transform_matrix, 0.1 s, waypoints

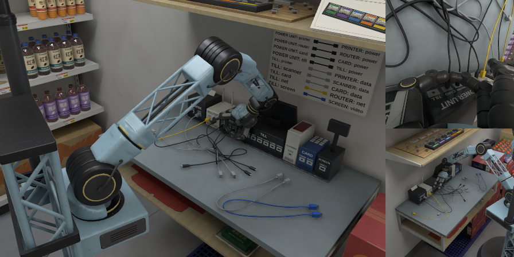R 775 269 49, -24 50 -83, -30 78 55, 0, tips 0 -13 159, 30 95 176, 0 7 162, -30 95 176. Base. Camera -126 -818 851, 47 73 -49, 85 -53 2
matrix: -0.925 -0.297 -0.237 0.775 -0.379 0.779 0.500 0.269 0.036 0.552 -0.833 0.049; gripper: 0.000; thumb: 0.000 -0.013 0.159; index: 0.030 0.095 0.176; middle: 0.000 0.007 0.162; ring: -0.030 0.095 0.176
base: 0.000 0.000 0.000

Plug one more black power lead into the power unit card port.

matrix: -0.925 -0.294 -0.239 0.781 -0.376 0.785 0.492 0.270 0.043 0.546 -0.837 0.050; thumb: 0.000 -0.005 0.154; middle: 0.000 -0.006 0.153
